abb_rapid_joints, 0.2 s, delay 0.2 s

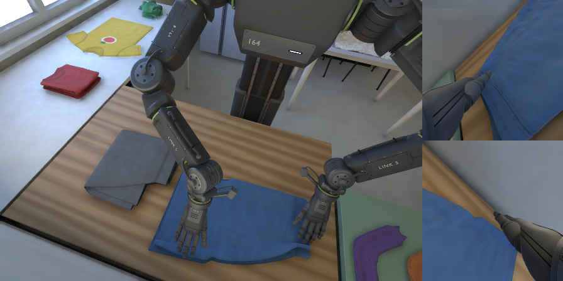R joints 54 20 -84 73 36 -61 64, 552 -60 70, -21 0 -98, 98 1 -21, 25, tips 47 87 63, 23 120 82, 4 129 86, -15 121 82, -33 101 74. L joints 64 56 -120 107 19 -44 93, 393 256 32, -21 0 -98, -98 0 21, 25, tips 47 -87 63, 23 -120 82, 4 -129 86, -15 -122 82, -33 -103 71. Torso joints 848. Base. Camera 718 -19 712, -59 -13 -80, -31 95 7
T_ROB_R: MoveAbsJ [54.1,20.0,-83.6,73.0,35.9,-61.4,63.8], vmax, fine, tool0;
T_ROB_R: g_MoveTo 24.8;
T_ROB_R: Set_thumb [47.0,87.1,62.8];
T_ROB_R: Set_index [22.7,120.2,81.6];
T_ROB_R: Set_middle [3.8,128.8,85.6];
T_ROB_R: Set_ring [-15.1,121.3,82.3];
T_ROB_R: Set_little [-33.2,101.1,74.3];
T_ROB_L: MoveAbsJ [64.1,56.5,-119.7,106.6,18.8,-44.4,92.9], vmax, fine, tool0;
T_ROB_L: g_MoveTo 24.7;
T_ROB_L: Set_thumb [46.6,-87.2,62.8];
T_ROB_L: Set_index [22.5,-120.1,81.8];
T_ROB_L: Set_middle [3.6,-128.7,85.6];
T_ROB_L: Set_ring [-14.6,-121.5,81.9];
T_ROB_L: Set_little [-33.1,-103.0,71.3];
Set_torso [848.2];
Set_base [0.0,0.0,0.0];

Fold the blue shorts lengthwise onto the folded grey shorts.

T_ROB_R: MoveAbsJ [54.0,19.9,-83.7,72.8,35.8,-61.3,63.8], vmax, fine, tool0;
T_ROB_R: g_MoveTo 24.9;
T_ROB_R: Set_thumb [46.9,87.3,63.0];
T_ROB_R: Set_index [22.8,120.3,81.5];
T_ROB_R: Set_ring [-15.2,121.4,82.2];
T_ROB_R: Set_little [-33.4,102.8,71.9];
T_ROB_L: MoveAbsJ [65.8,52.9,-120.9,100.8,22.2,-41.3,91.9], vmax, fine, tool0;
T_ROB_L: Set_thumb [46.7,-87.6,62.9];
T_ROB_L: Set_index [22.6,-120.3,81.7];
T_ROB_L: Set_middle [3.7,-127.9,86.2];
T_ROB_L: Set_ring [-14.3,-121.6,81.8];
T_ROB_L: Set_little [-33.2,-102.6,72.1];
Set_torso [849.2];
